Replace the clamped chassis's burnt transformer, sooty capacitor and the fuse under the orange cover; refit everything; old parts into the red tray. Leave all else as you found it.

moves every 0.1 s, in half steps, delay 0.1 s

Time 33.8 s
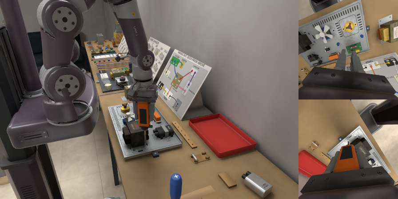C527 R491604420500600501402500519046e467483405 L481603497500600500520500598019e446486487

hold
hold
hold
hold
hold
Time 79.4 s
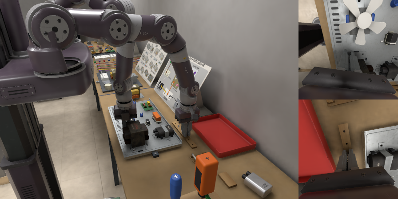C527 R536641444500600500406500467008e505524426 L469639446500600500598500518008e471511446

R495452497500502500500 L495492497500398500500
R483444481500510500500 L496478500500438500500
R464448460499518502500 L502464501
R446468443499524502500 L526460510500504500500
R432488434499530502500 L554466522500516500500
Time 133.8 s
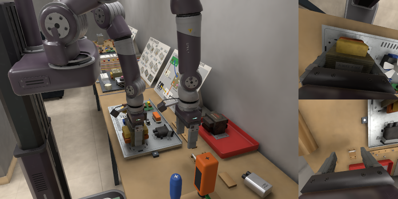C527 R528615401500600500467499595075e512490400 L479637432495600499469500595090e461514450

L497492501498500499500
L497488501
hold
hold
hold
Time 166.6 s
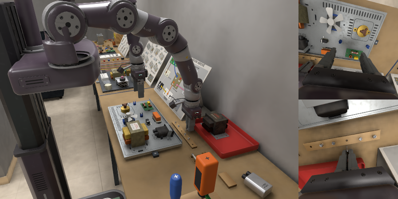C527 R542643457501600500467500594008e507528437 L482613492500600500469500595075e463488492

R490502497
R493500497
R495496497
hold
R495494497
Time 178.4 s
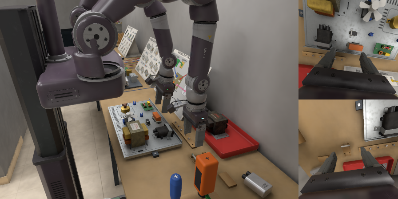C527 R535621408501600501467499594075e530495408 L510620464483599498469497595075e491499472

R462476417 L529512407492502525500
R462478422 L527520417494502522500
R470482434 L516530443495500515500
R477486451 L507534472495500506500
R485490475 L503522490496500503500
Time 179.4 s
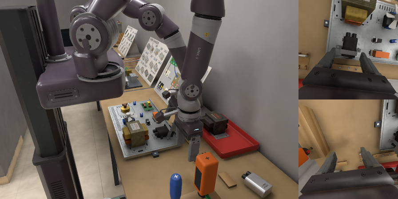C527 R526615385500600500468500595075e527488385 L517628443463593494471495596075e500518459

R499498502 L500498500
Re440504509
R499498502e401508508 L499498502
Re401508508
Re401508508
Re401508508
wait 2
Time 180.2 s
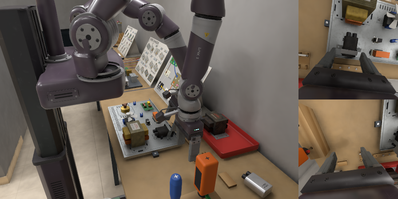C527 R526615385500600500468500595075e527488385 L517628443463593494471495596075e500518459

L494514504
L489528504
L486532502500498500500
L484530501
L489518499
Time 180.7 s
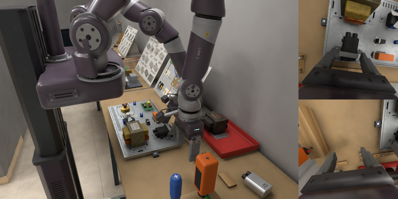C527 R526615385500600500468500595075e527488385 L515634443463593494471495595075e500522459

hold
hold
L498498504501500498460
L499498502501500498460
L497498501500500500460
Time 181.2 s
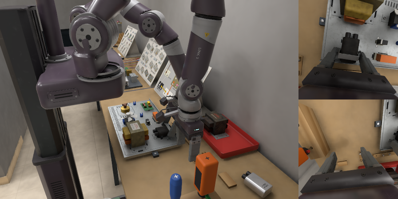C527 R526615385500600500468500595075e527488385 L514636443464593494471494595057e499524459

L498498499500500500490
L498498499500500500490
L498498499500500500490
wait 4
L499484497
R496500505 L499470497
R491500522 L499444497
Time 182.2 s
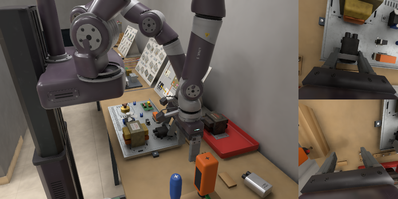C527 R526615385500600500468500595075e527488385 L514635443463593494471494595057e499524459

R483502545 L491436505
R479506570 L478454532501500494500
R478508587 L468472562502500487500
R476510595 L459480580502500486500
R476510595 L452482586503500484500
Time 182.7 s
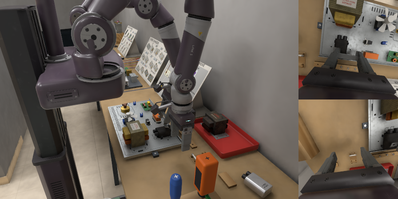C527 R522617402500600500468500595075e527490401 L510623451471595494470496595056e496508462

R474510594 L449480587504500482500
R473510593 L450480585506500483500
R474510594 L450482585506500483500
R476510595 L452482586503500484500
R479516590 L453482584503500484500
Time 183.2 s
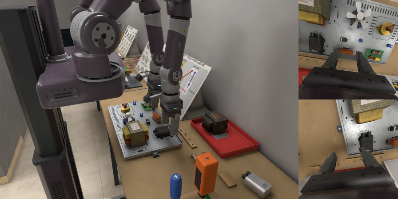C527 R515621428500600500468501595075e518493428 L497618475487599497469499595056e488495477

R480526577 L455482580506500483500
R486532551 L462486566506500487500
R494532526 L470490548504502491500
R498520508 L482494523
Re504506502 L494496504501500498500e485500504
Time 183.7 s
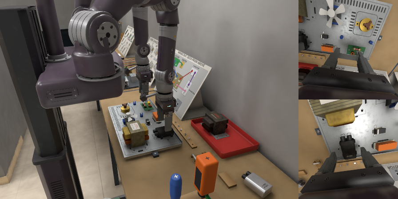C527 R511628444500600500468500595075e510501442 L488614494500600500470500595056e479488491

hold
hold
R499516497
R501536498
R501540498 L500500500
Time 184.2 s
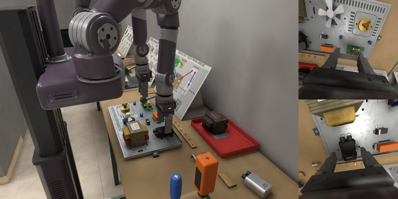C527 R511631443500600500468500595075e511503442 L488614494500600500470500595056e477488491

R499536497
R496520498
R496504498
hold
R500498500500500500460
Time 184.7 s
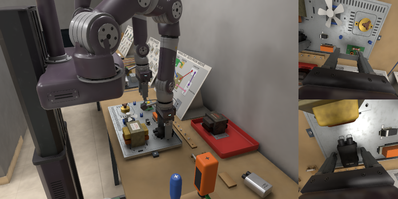C527 R511638443500600500468500595075e512511443 L488614494500600500470500595056e477488491

R500498500500500500460
R499500497500500500460
R499500497500500500490
R499500497500500500490
R499500497500500500490
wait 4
R499480497
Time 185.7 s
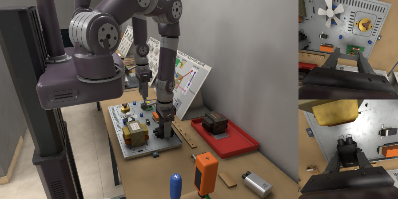C527 R511638444500600500468500595049e512511443 L488614494500600500470500595056e477488491

R499462497
R506450492
R519450485
R546466469
R573484455
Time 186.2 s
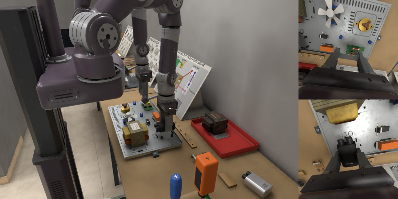C527 R513628442500600501468499595049e512501440 L488614494500600500470500595056e477488491

R583494447
R585498448
R588498456
R593496465501502498500
R599496474
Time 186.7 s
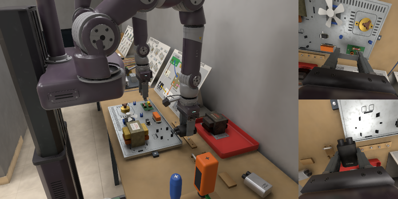C527 R536626429500600500468500595049e527500424 L488614494500600500470500595056e476488491

R599498483
R601498493
R601498502
R599498510
R596500517
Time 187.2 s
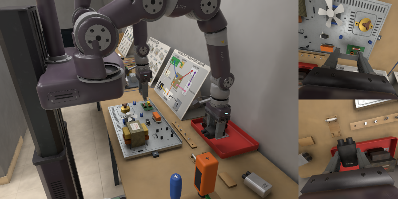C527 R563626425499600500469499595049e534506415 L488614494500600500470500595056e476488491

R589508518
R577520515
R551530509
R524534505
R507522503
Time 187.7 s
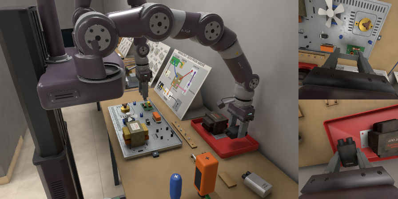C527 R585630429499600500468500595049e538525414 L488614494500600500470500595056e476488491

hold
hold
hold
R497512501
R497524501
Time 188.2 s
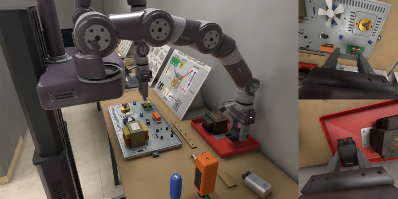C527 R586633430501600500468500595049e538529414 L488614494500600500470500595056e476488491

R499526502
R497524501
R496520500
R498514499500500500513
R498506499
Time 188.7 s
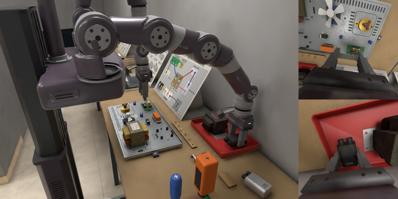C527 R586641430500600500468500595049e537537414 L488614494500600500470500595056e476488491

hold
hold
R498494499
R498472499
R498450499
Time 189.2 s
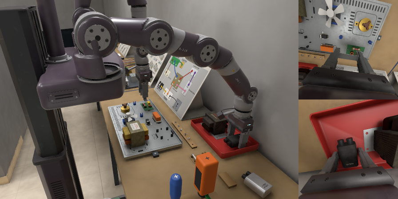C527 R586642430500600500468500595062e536539413 L488614494500600500470500595056e476488491

R496446498
R497456492500506500500
R497472470500520500500
R496484445499536502500
R495492418499554502500
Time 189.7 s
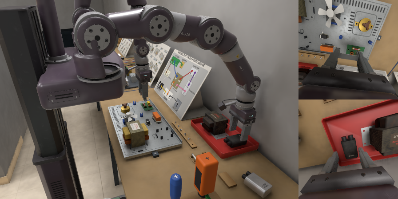C527 R586631427501600501475500597062e538525412 L488614494500600500470500595056e476488491

R493496399500568500500
R492498392500572500500
R493498390500572500513
R492498392497572501500
R492498392497572501500
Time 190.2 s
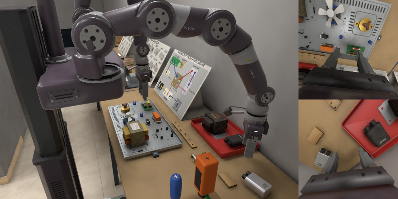C527 R585630400501600501536499593067e541519396 L488614494500600500470500595056e476488491

R492500396500570500500
R492504405500564500500
R494514430497546501500
R496520458497528501500
R498512481498512499500
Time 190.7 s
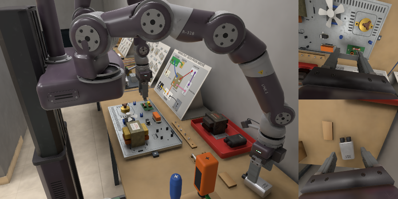C527 R584632374500600501583500556075e540521379 L488614494500600500470500595056e476488491

hold
hold
hold
hold
R498514508500496500500
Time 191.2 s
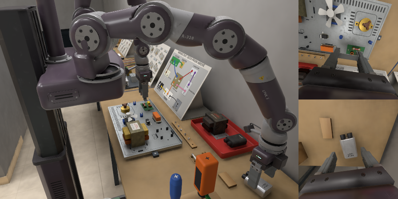C527 R584634371500600500586500551075e540523378 L488614494500600500470500595056e476488491

R499530515500492500500
R498536513
R497536505
R497524501
hold
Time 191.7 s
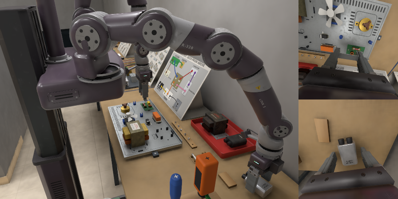C527 R584641373500600500584500554075e540531379 L488614494500600500470500595056e476488491

hold
R497496501500500500460
R497498501500500500460
R497498501500500500460
R497498501500500500490
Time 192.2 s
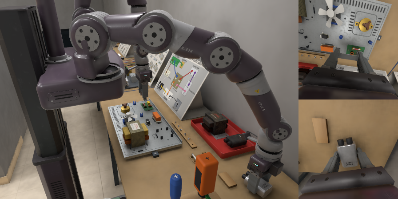C527 R584642373500600500584500554049e539532379 L488614494500600500470500595056e476488491

R497498501499500497490
R497498501499500497490
R497498501500500500500
hold
hold
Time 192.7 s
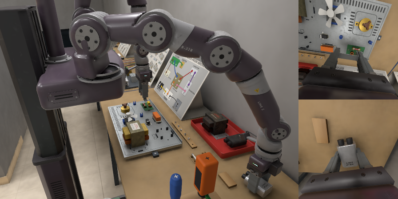C527 R584642373500600500584500554049e539532379 L488614494500600500470500595056e476488491

hold
hold
R500474500
R496450503500498500500
R487430514500492500500
R471426528500486500500
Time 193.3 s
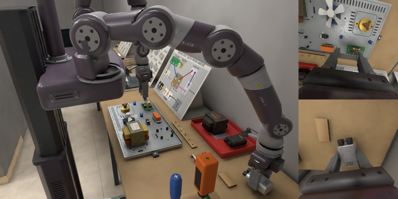C527 R584638373501600500584500554049e540526379 L488614494500600500470500595056e476488491

R447448550499476502500
R428476567501464503500
R422492574501460503500
R421496575500460500500
R421496575500460500500
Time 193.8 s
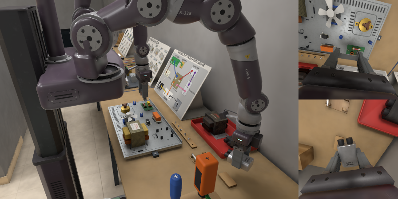C527 R570627387501600500567500574049e538507388 L488614494500600500470500595056e477488491

R420496574501460503500
R420498574501460503500
R422498574502460501500
R422498574502460501500
R420498573499460502500
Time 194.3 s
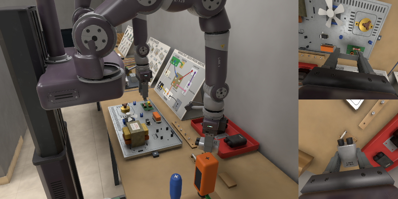C527 R549627408501600500534500594049e533502405 L488614494500600500470500595056e477488491

R420498574500460500500e477494580 Le498500499
R423496576500460500500
R422498574500460500500
R421500571502460501500
R424502570502460501500
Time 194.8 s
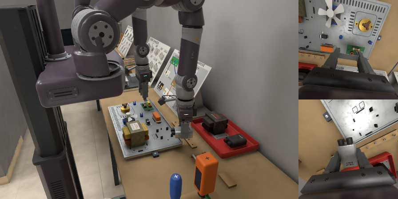C527 R527627428501600500497500600049e524500427 L488614494500600500470500595056e476488491

R431506564501464503500
R449518546501474503500
R469524527502484501500
R486516511502492501500
hold
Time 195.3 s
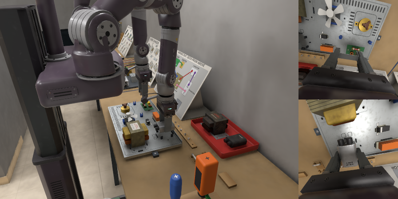C527 R512631443500600500470500595049e512504443 L488614494500600500470500595056e476488491

R498500499
hold
hold
R498502499501498498500
R498510499
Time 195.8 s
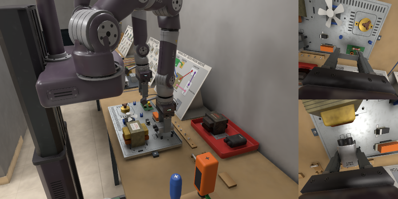C527 R511632444500600500469500595049e511505443 L488614494500600500470500595056e476488491

R498518499500498500500
R499520497
R499518497
R500516500
R498508499
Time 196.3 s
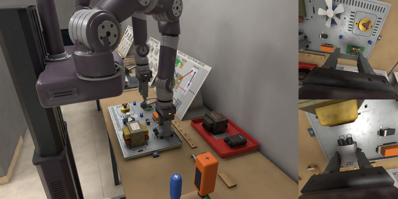C527 R511637444500600500467500594049e512510444 L488614494500600500470500595056e476488491

hold
hold
R498502499500500500518
hold
hold
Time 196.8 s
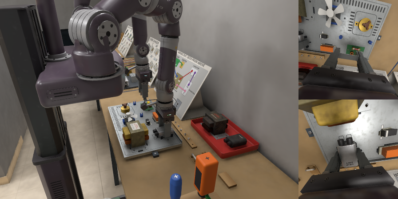C527 R511638444500600500467500594054e512511444 L488614494500600500470500595056e476488491

hold
R498488499
R498468499
R501452489500496500500 L504498487
R505450471500486500500 L511502468
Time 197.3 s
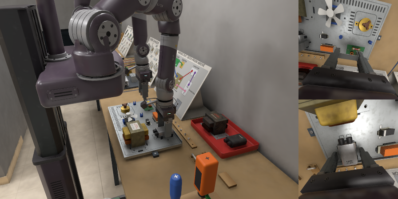C527 R511635444500600500467500594067e512508444 L488614494500600500470500595056e476488491

R512454448500474500500 L522504446
R518460426500464500500 L533504427
R518464411500458500500 L539506414
R519464409500456500500 L541506411
R519462409498454499460 L541506411
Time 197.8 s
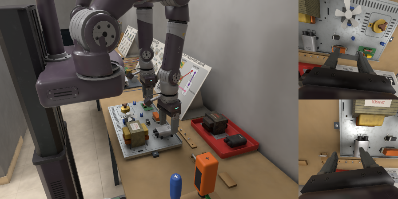C527 R515623429500600501443499582067e518496430 L495616478500600500469500595056e484490479

R518462411498454499460 L540506413
R518464411498454499460 L540506413
R518464411498456499463 L541506411
R519464414498456499500 L536512415
R519464416497456501500 L529518430
